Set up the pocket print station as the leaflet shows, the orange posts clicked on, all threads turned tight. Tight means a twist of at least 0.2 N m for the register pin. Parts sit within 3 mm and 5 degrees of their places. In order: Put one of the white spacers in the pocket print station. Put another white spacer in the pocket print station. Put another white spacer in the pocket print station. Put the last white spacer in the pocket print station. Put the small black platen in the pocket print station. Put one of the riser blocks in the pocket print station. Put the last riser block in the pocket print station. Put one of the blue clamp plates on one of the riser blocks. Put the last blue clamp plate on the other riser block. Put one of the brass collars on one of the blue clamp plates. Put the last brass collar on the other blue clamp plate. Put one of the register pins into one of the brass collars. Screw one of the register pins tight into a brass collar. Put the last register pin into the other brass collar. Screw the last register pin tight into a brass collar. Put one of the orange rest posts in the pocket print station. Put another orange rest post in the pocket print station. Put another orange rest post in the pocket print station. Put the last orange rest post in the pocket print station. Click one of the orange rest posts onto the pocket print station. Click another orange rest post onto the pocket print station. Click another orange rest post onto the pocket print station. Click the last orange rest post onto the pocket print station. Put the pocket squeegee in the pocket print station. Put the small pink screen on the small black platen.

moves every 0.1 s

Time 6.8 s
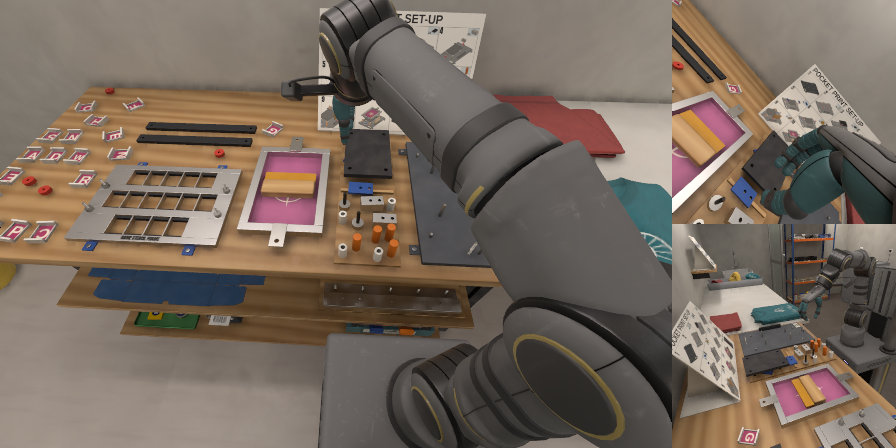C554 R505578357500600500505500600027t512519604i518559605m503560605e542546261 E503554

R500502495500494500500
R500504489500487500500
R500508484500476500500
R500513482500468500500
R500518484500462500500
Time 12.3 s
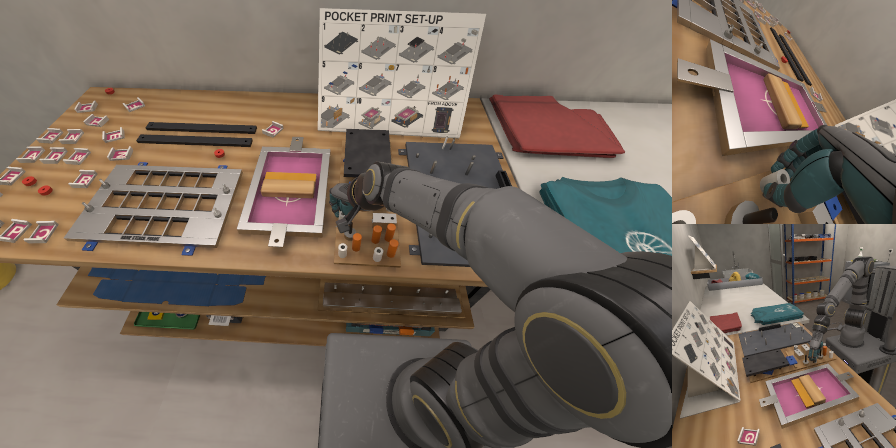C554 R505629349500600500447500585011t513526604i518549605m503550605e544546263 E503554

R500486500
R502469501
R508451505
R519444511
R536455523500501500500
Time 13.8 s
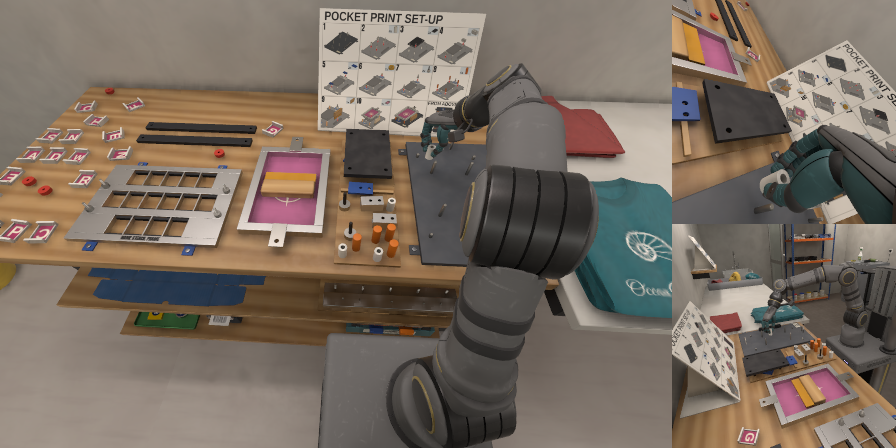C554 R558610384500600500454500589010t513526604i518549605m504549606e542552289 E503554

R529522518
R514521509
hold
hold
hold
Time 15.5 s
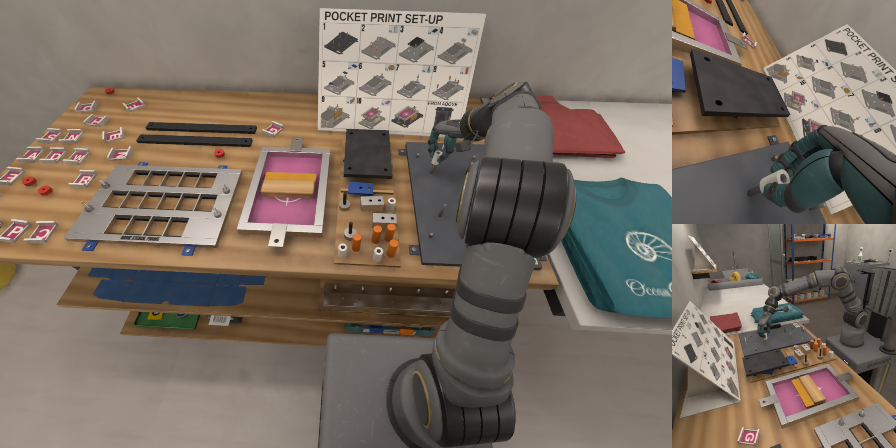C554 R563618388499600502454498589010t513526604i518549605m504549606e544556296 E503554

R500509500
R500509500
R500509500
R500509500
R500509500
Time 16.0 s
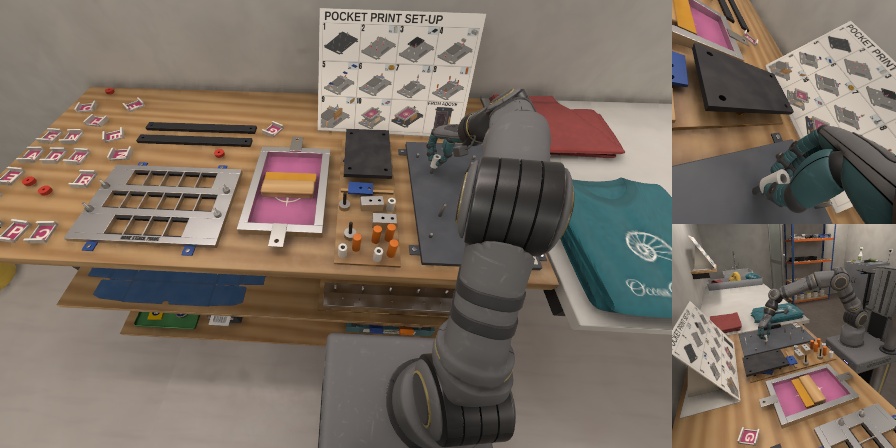C554 R563621387499600502454498589010t513526604i518549605m504549606e544556297 E503554

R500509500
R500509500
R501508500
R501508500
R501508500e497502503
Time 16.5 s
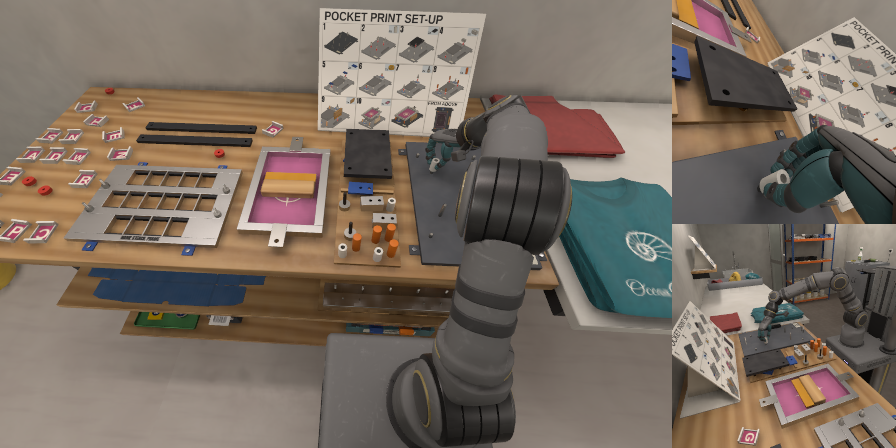C554 R563624388499600502454498589010t513526604i518549605m504549606e545557297 E503554

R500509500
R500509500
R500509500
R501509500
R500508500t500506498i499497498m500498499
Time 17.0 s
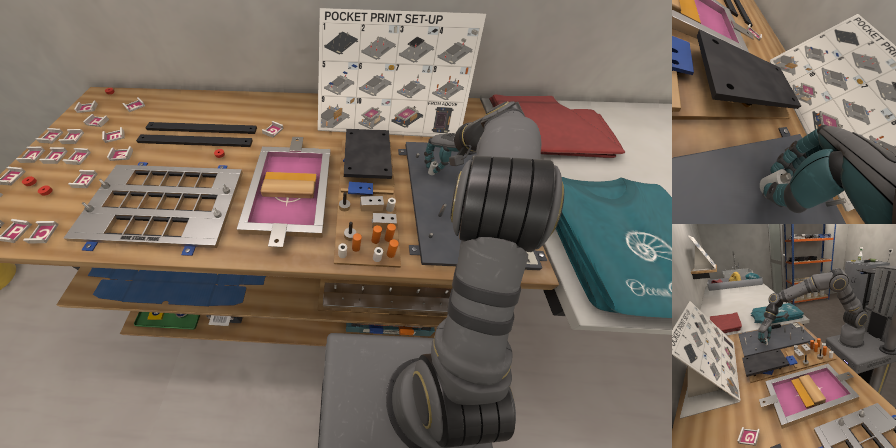C554 R563627387499600502454498589010t513526604i518549605m504549606e544557299 E503554

R500506500
R500504500i500497499
Rt500507498
Rt500508498i500496499m500497499
Rt500509498
hold
R500501500
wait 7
Rt501508498
Rt500504499i500498499m500498499
Rt500499500i500501500m500501500
hold
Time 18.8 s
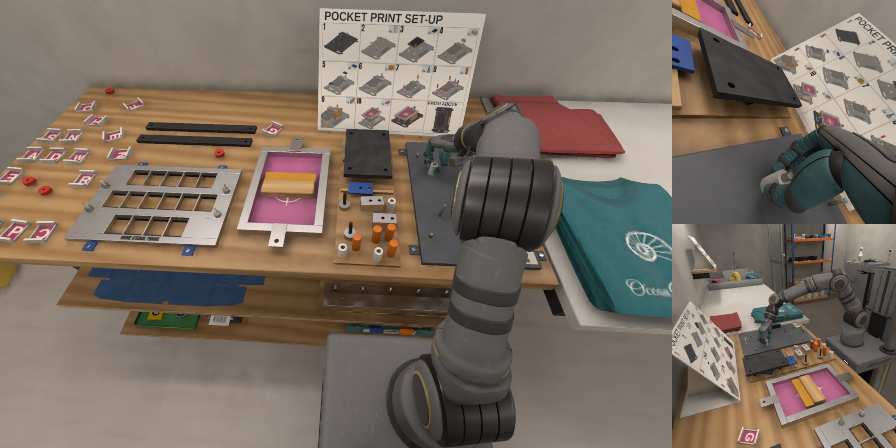C554 R563628387499600502454498589012t513525604i518550605m503550606e544557299 E503554

Rt500498500i500502500m500502500
Rt500498500i500502500m500502500
Rt500497500i500504500m500504500
Rt500494500i500508500m500508500
Rt500496500
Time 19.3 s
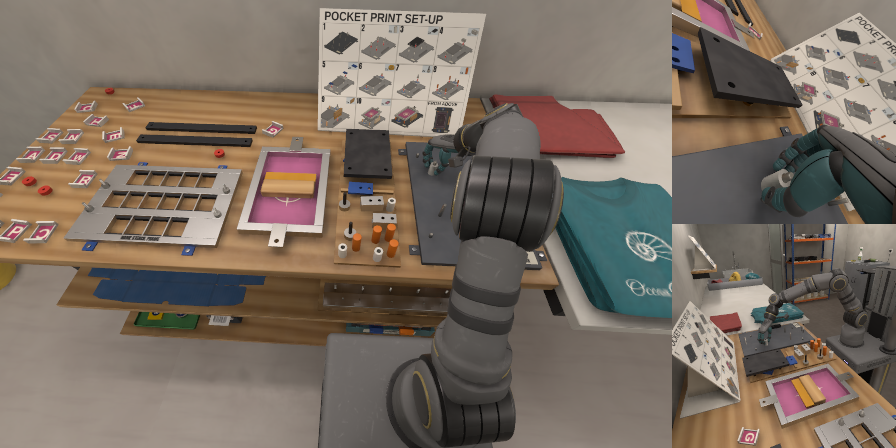C554 R563628387499600502454498589023t513521604i518556605m503557606e544557299 E503554

hold
hold
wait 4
R500492500
R500479500
R492468492500498500500
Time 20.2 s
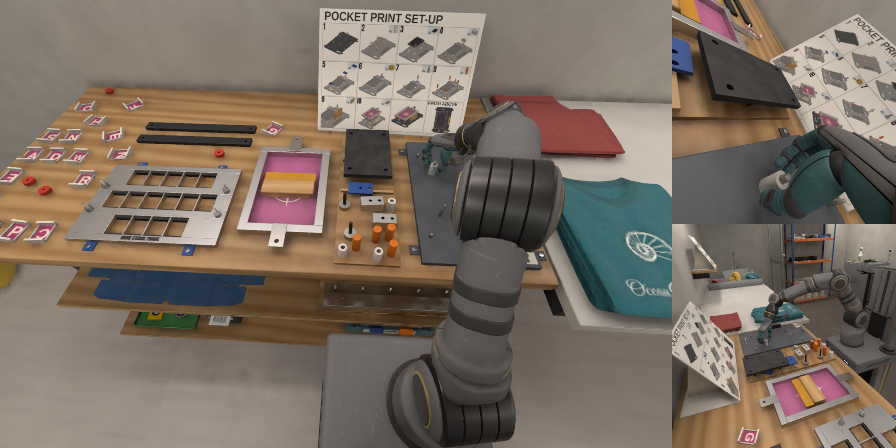C554 R563626387499600502454498589027t513519604i518559605m503560606e544557298 E503554

R480464479500495500500
R465471463500491500500
R453482451500488500500
R446492444500485499500
R442498440499482499500
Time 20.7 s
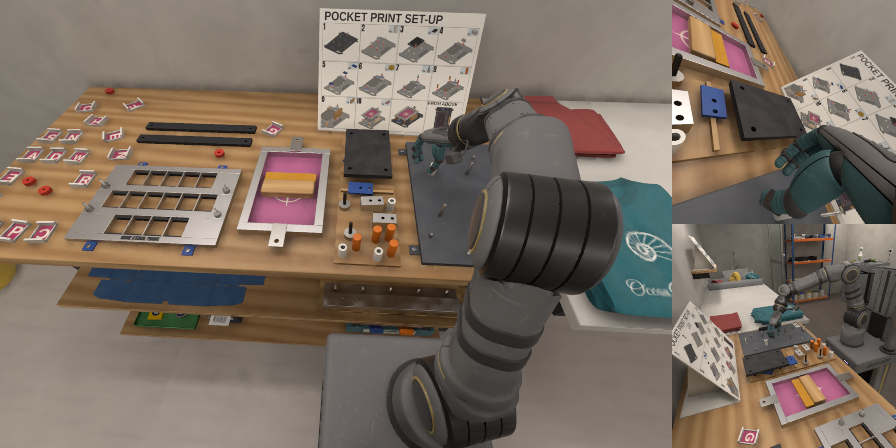C554 R551616375499600502445498584027t513519604i518559605m503560606e543549282 E503554

R441501439499480499500
R440502438499479500500
R440502438499479500500
R440501438498479500500
R441501438498480500500
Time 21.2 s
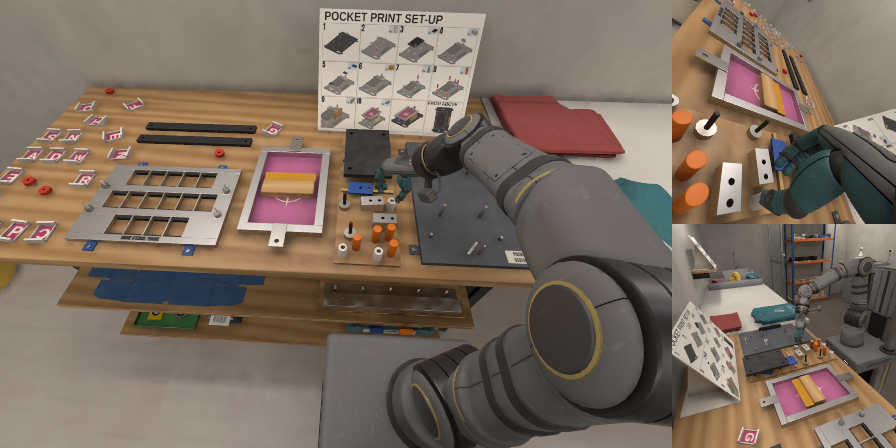C554 R530615354500600502427498569027t513519604i518559605m503560606e546546261 E503554

R441501439499481500500
R444505442499483500500
R449510447499486500500
R462518459499490500500
R476526474
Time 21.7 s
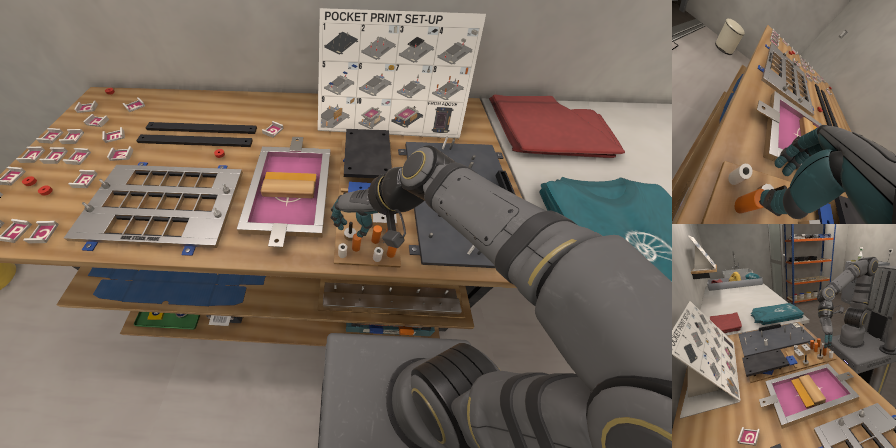C554 R508617331500600501413499550027t513519604i518559605m503560606e551548248 E503554

R489525487499497500500
R496518495
hold
hold
hold
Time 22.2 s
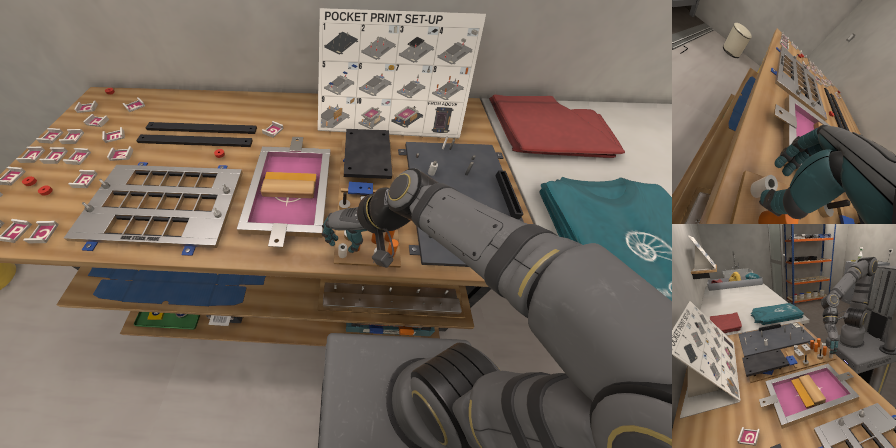C554 R505623327500600500412500547027t513519604i518559605m503560606e552548248 E503554

hold
R500511501
R500518501
R500519501
hold
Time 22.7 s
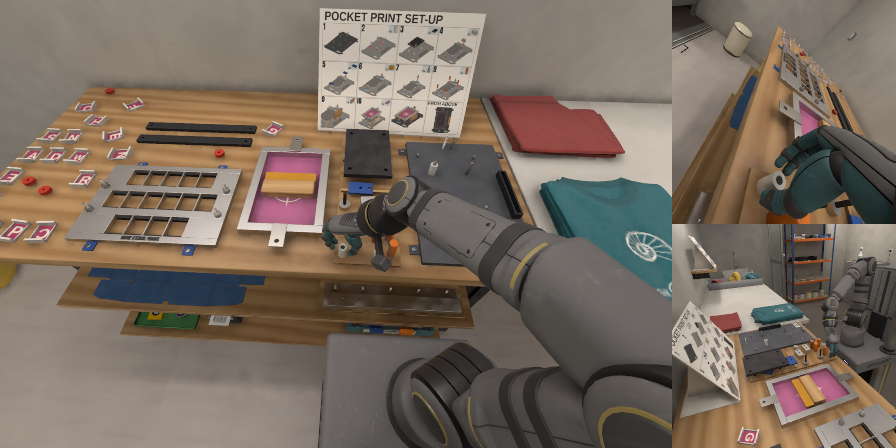C554 R505627327500600500412500547027t513519604i518559605m503560606e551547250 E503554

hold
hold
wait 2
Rt500505500i500496500m500494500
hold
Rt500505500i500496500m500494500
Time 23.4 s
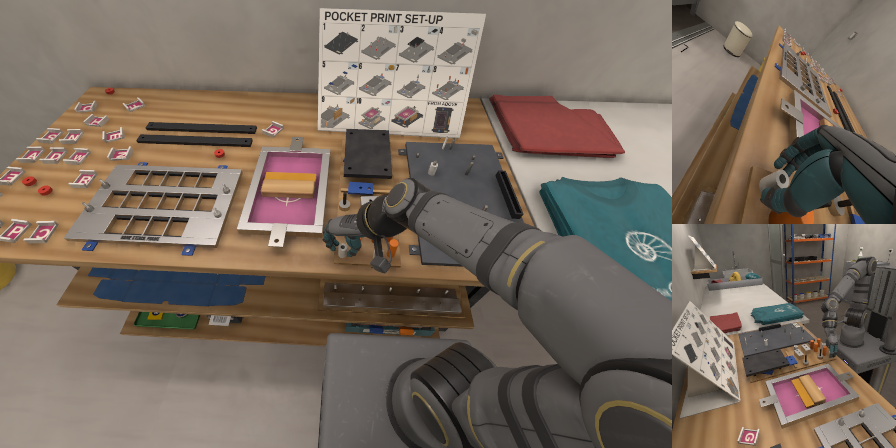C554 R505628327500600500412500547021t513522604i518556605m503556606e551547251 E503554

Rt500504500i500496500m500494499
Rt500504500i500496500m500494500
Rt500504500i500496500m500495500
Rt499500500i500496500m500499500
Rt500499500i500495500m500501499
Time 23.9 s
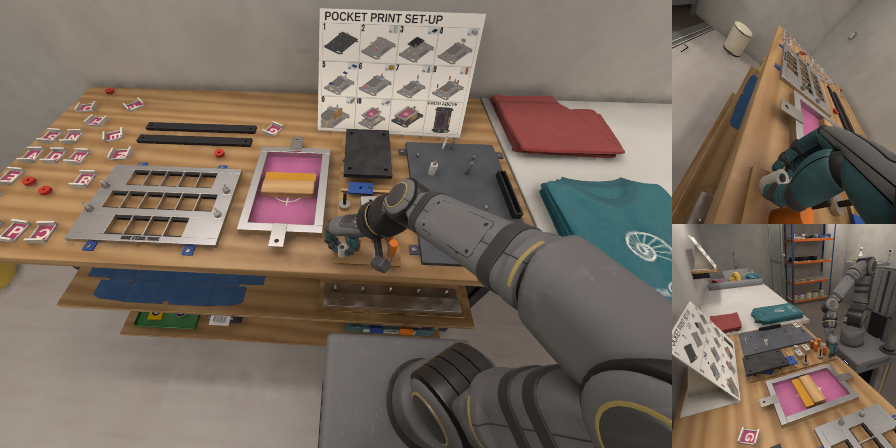C554 R505628327500600500412500547012t513526605i518552605m503550606e551547251 E503554

Rt500504499i500499500m500497499
Rt501510498i500498499m500496499
Rt501507498i500500499m500497499
Rt500507498i500498499
Rm501497499
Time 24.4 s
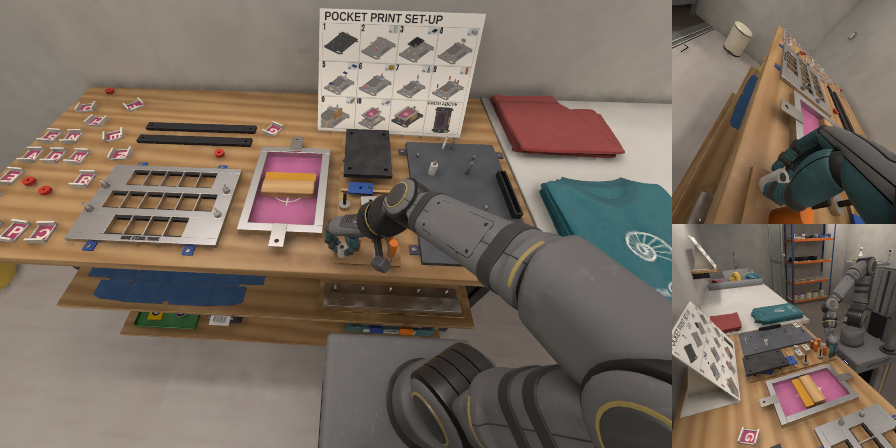C554 R505628327500600500412500547011t514527604i518552605m503549605e551547251 E503554

Rt499505499
Ri499497499
hold
hold
R501485500t500506498
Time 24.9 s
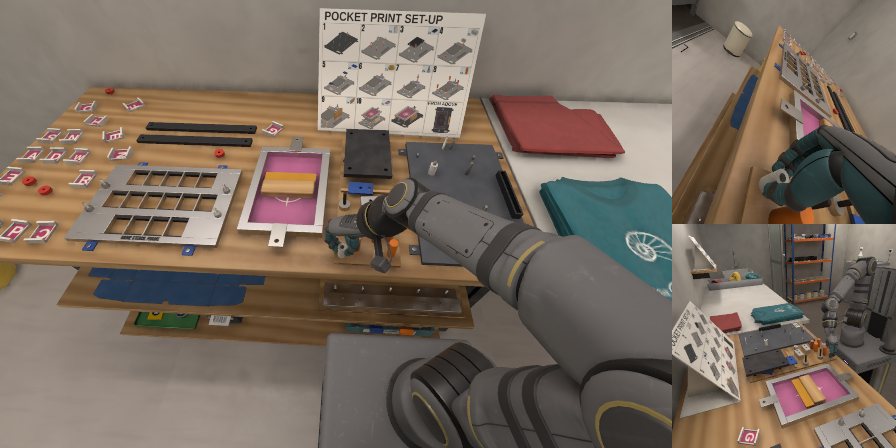C554 R505628327500600500412500547011t513527605i517551605m504549606e551547251 E503554

R502467501
R507447505
R517438512
R535449525500502500500
R553469538500504500500t499507498i500497499m500496498
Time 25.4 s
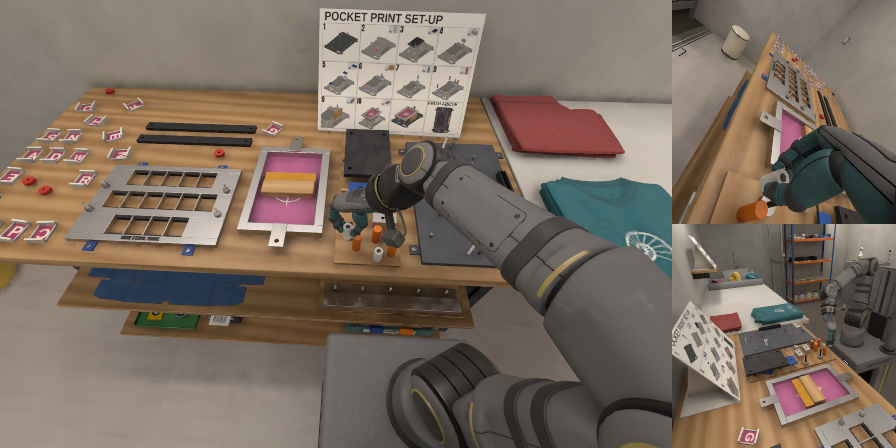C554 R508611330500600500412499547011t514527604i517551605m504550606e552548246 E503554

R566487547500506500500i500496499
R573497552501507500500t499508498
R576500553501507500500m500496498
R576501554501508500500
R576501554501508500500
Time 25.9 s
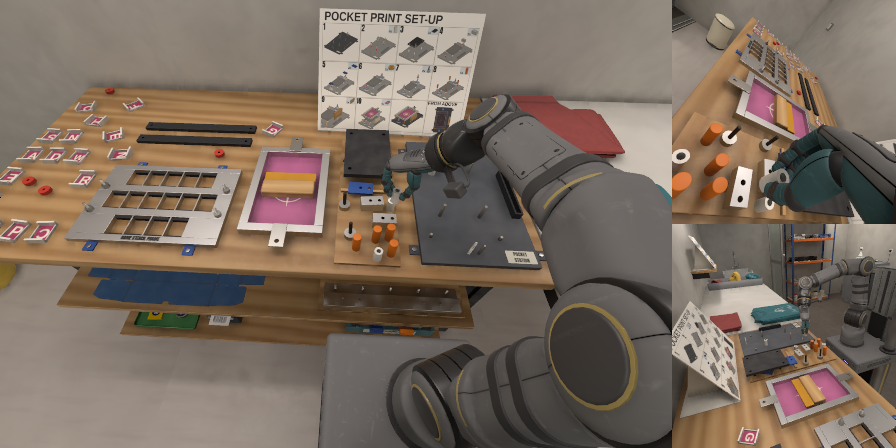C554 R535607349499600501416499555010t513527604i518551605m503549605e547546261 E503554

R576502554501508500500
R576502554502508499500
R576502554502508499500
R576502554502508499500
R575502553501507500500
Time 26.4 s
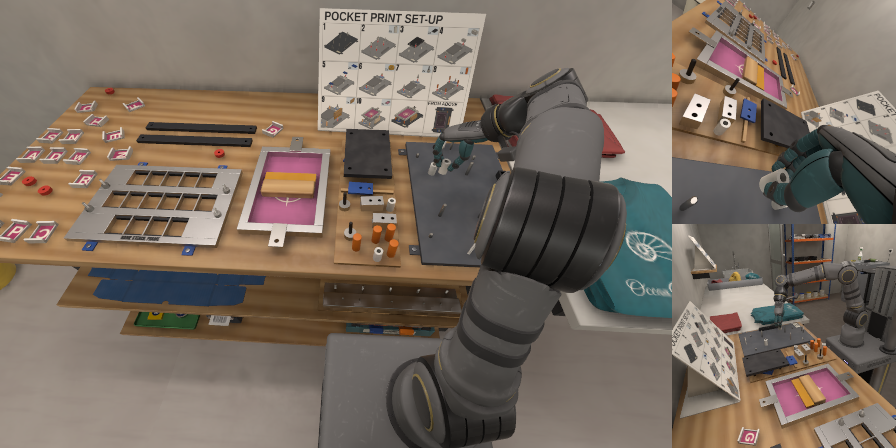C554 R563607370499600502423498563010t513527604i518551605m503549605e545552289 E503554

R570506550501506500500
R563511545
R545521532501503500500
R527529519
R512525508
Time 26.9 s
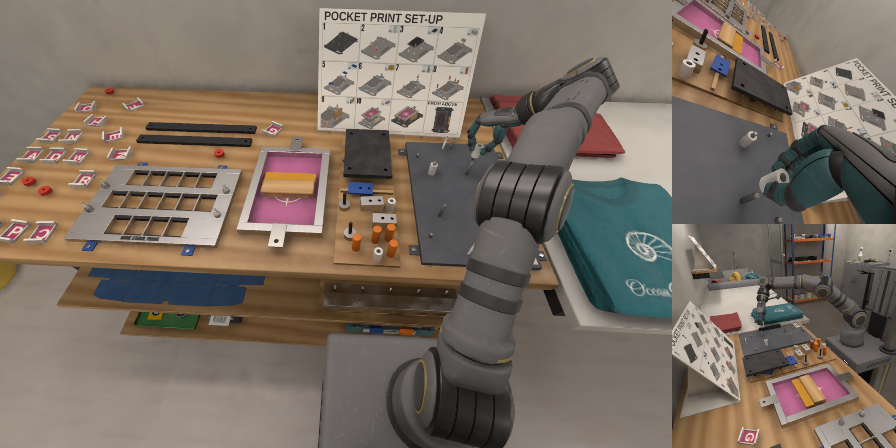C554 R585612385499600502426498567010t513527604i518551605m503549605e558568308 E503554

R504516503
hold
hold
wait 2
R499501500
R499502500
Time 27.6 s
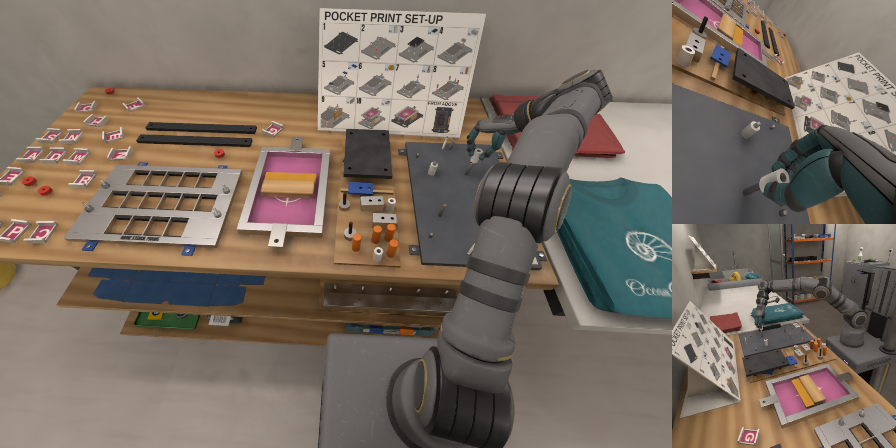C554 R586615386499600503426497568010t513527604i518551605m503549605e558569309 E503554

R499503501e495501501
R499505501
R499506501
R500507500
R500508500
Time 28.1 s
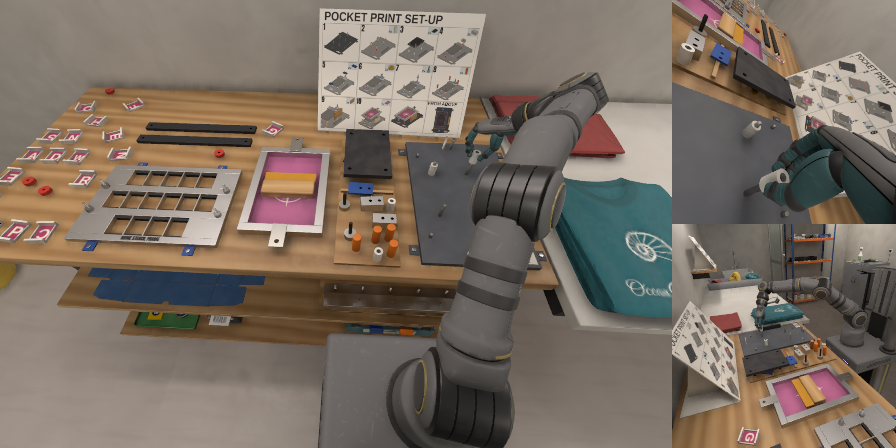C554 R586617386499600503426497568010t513527604i518551605m503549605e557569309 E503554

R500509500
R500509500
R500509500
R500508500
R500508500
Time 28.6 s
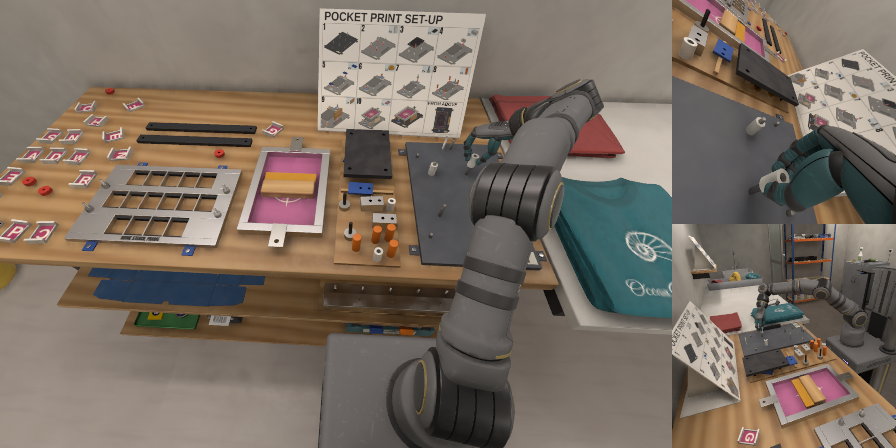C554 R586620386499600503426497568010t513527604i518551605m503549605e557570310 E503554

R500508500
R500509500
R500509500
R500509500
R500508500
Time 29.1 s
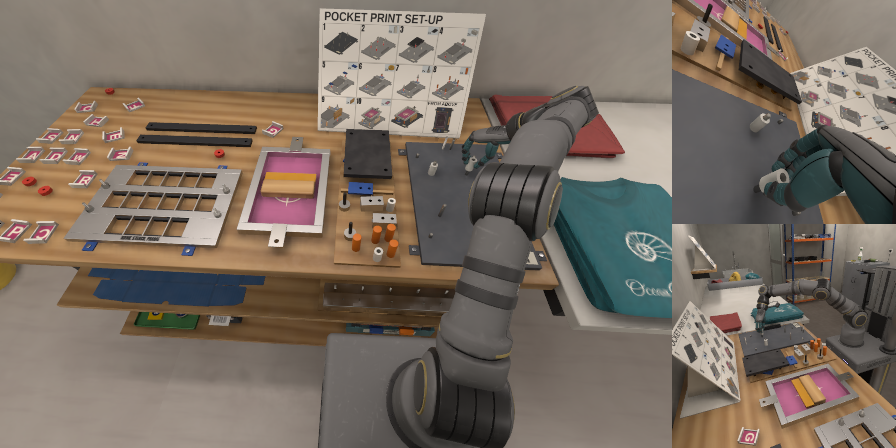C554 R586623386499600503426497568010t513527604i518551605m503549605e557570310 E503554

R500508500
R500509500
R500509500
R500509500
R500508500
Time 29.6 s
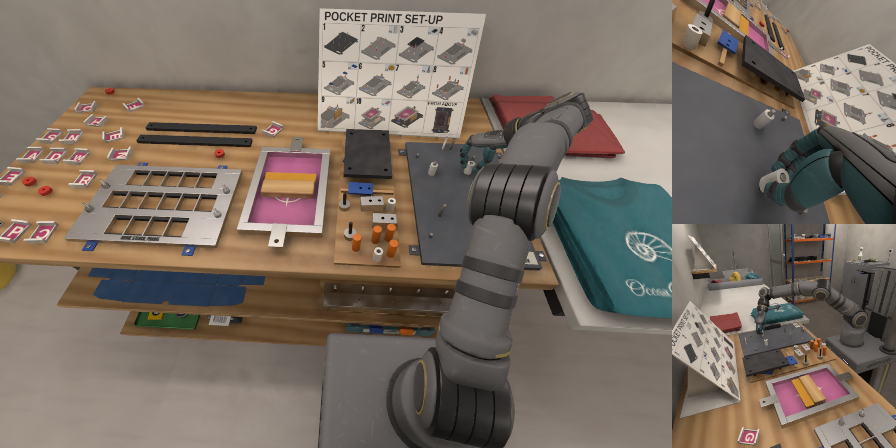C554 R586626386499600503426497568010t513527604i518551605m503549605e557570310 E503554

R500508500
R500509500
R500508500
hold
hold
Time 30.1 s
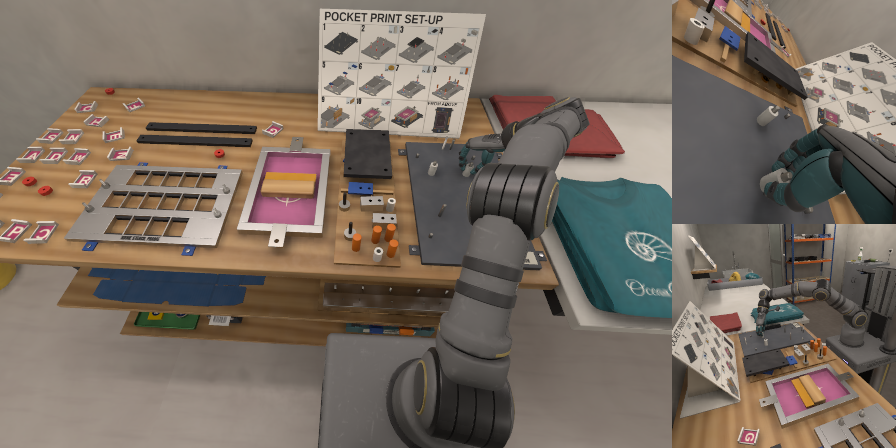C554 R586628386499600503426497568010t513527604i518551605m503549605e557571311 E503554

hold
R500501500
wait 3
R500501500
hold
hold
Rt499507498m501495498
hold
Rt499503499i500498499m500497499
Rt500501500i499500500m499500500
